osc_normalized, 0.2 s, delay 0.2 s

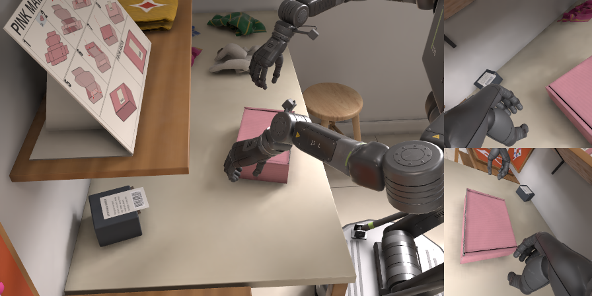R 493 -170 944, 0 0 -100, 67 74 0, 29, tips 15 25 124, 21 69 125, 4 69 125, -13 70 122, -27 72 109. L 521 220 927, -1 -14 -99, -99 11 -1, 29, tips 15 -25 124, 21 -68 125, 4 -69 125, -12 -70 122, -27 -72 109. Base. Camera 441 1062 1750, 13 -74 -66, -99 -15 -2

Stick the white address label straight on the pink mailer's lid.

[0.000, 0.000, 0.000, 0.000, 0.000, 0.000, 0.39, 0.000, 0.000, 0.000, 0.000, 0.000, 0.000, 0.000, 0.000, 0.000, 0.000, 0.000, 0.000, 0.000, 0.000, 0.000, 0.008, 0.010, -0.003, 0.041, -0.016, 0.031, 0.38, 0.000, 0.000, 0.000, 0.000, 0.000, 0.000, 0.000, 0.000, 0.000, 0.000, 0.000, 0.000, 0.000, 0.000, 0.000, 0.000, 0.000, 0.000]
